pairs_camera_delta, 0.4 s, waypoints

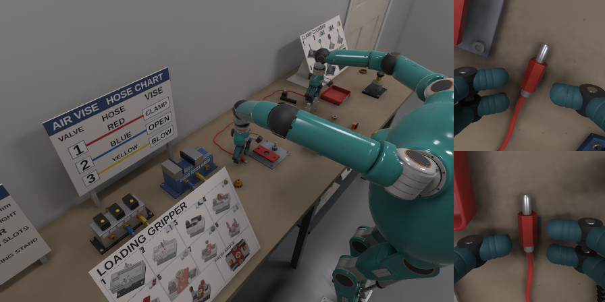R 446 -270 1590, 0 74 67, -65 51 -56, 26, tips 0 -22 129, 12 21 130, -12 21 130. L 57 25 1262, 0 74 67, -40 61 -68, 32, tips 0 25 129, 12 -24 131, -12 -24 131. Base. Camera 884, -1 -74 -67

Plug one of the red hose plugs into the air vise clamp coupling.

R: position x=+1 y=+10 z=+9 rotation rx=+0.2 ry=+0.0 rz=+0.0 grip=-1 index index_x=+0 index_y=+0 index_z=+0 middle middle_x=+0 middle_y=+0 middle_z=+0 | L: position x=+0 y=+13 z=+12 rotation rx=-0.1 ry=-0.3 rz=+0.1 grip=+1 thumb thumb_x=+0 thumb_y=+0 thumb_z=+0 index index_x=+0 index_y=+0 index_z=+0 middle middle_x=+0 middle_y=-1 middle_z=+0 | base forward=+0 left=+0 turn_left=+0.0
